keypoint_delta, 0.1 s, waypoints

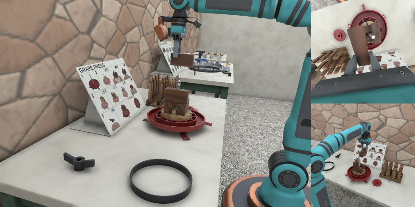R 100 97 1060, -1 100 -1, -30 -1 -95, 34. Base. Camera 418, 2 30 95, 100 -5 0

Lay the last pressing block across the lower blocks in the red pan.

R503579501491500468512500534 B500500500
